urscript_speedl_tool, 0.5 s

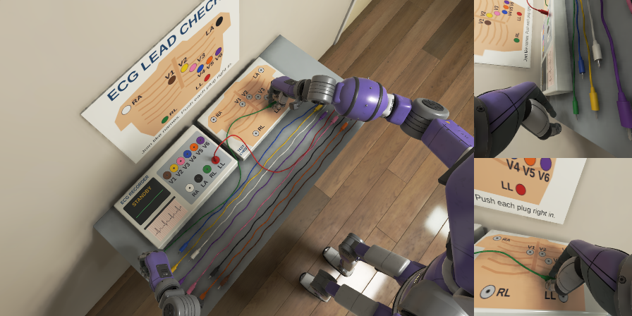R 110 995 492, -26 95 -16, -51 0 86, 1, tips 15 35 124, 16 57 125, 7 44 66, -10 42 59. L -275 994 -28, -70 71 -5, 9 2 -100, 5, tips 15 -32 124, 16 -62 125, 6 -43 74, -10 -40 66. Base. Camera 1054, -1 96 29, 100 1 0

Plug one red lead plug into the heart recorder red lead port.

speedl(in_tool([-0.038, 0.006, 0.008, 0.12, 0.00, -0.41]), a=5) # right
rq_move(255) # right
set_thumb([0.000, -0.003, -0.001]) # right
set_index([0.001, 0.002, 0.000]) # right
set_middle([0.000, 0.000, -0.004]) # right
set_ring([-0.002, 0.001, -0.003]) # right
speedl(in_tool([0.000, 0.000, 0.000, 0.00, 0.00, 0.00]), a=5) # left
rq_move(241) # left
set_thumb([0.000, 0.000, 0.000]) # left
set_index([0.000, 0.000, 0.000]) # left
set_middle([0.000, 0.000, 0.000]) # left
set_ring([0.000, 0.000, 0.000]) # left
set_base([0.000, 0.000, 0.000])
